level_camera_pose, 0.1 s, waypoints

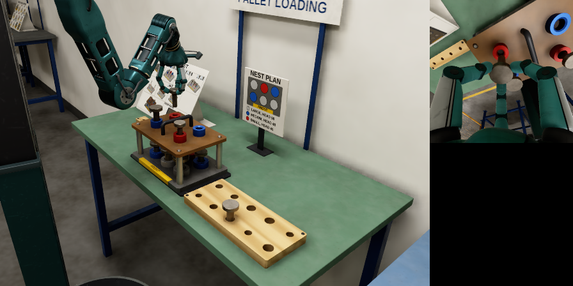R -141 422 1280, -1 100 -1, -30 -1 -95, 33, tips 0 -25 151, 22 13 151, -21 12 151. Base. Camera 1511, 1 45 90, 100 -1 0
R465605570499600499470499405033t500500500i500500500m500500500 B500500500

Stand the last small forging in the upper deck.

R465610570499600499470499405019t500521490i475483485m525485485
